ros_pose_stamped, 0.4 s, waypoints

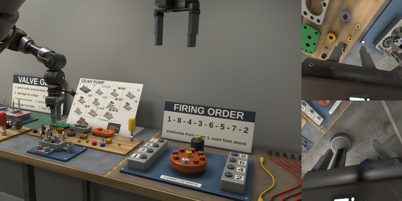R 499 -389 487, 0 0 -100, 0 -100 0, 110. L 450 384 95, -1 0 -100, -67 -74 1, 47. Camera 36 -891 484, 60 77 -22, 79 -61 3
right_pose: {position: {x: 0.4989, y: -0.3888, z: 0.4866}, orientation: {x: -1.000, y: 0.000, z: 0.000, w: 0.000}}
right_gripper: {position: 0.1100}
left_pose: {position: {x: 0.4497, y: 0.3838, z: 0.0954}, orientation: {x: 0.933, y: -0.359, z: -0.003, w: 0.003}}
left_gripper: {position: 0.0470}

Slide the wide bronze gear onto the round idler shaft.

right_pose: {position: {x: 0.4991, y: -0.3892, z: 0.4863}, orientation: {x: -1.000, y: 0.001, z: 0.000, w: 0.000}}
left_pose: {position: {x: 0.4888, y: 0.4459, z: 0.0494}, orientation: {x: 0.940, y: -0.341, z: 0.002, w: 0.001}}
